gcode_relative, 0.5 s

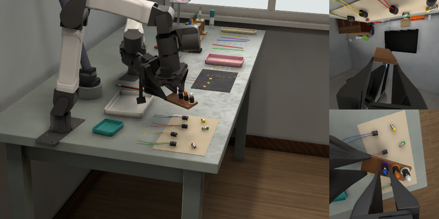R 392 -157 139, 12 17 -98, 99 1 13, 19. L 354 -140 109, 89 -41 -22, 46 86 24, 41. Camera 864 -1654 714, -30 87 -38, 94 34 3

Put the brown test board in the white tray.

T1 G91 G1 X4.8 Y0.3 Z1.2 A-9.1 B-5.3 C48.9 S18.9
T2 G91 G1 X0.0 Y0.0 Z0.0 A0.0 B0.0 C0.0 S30.8
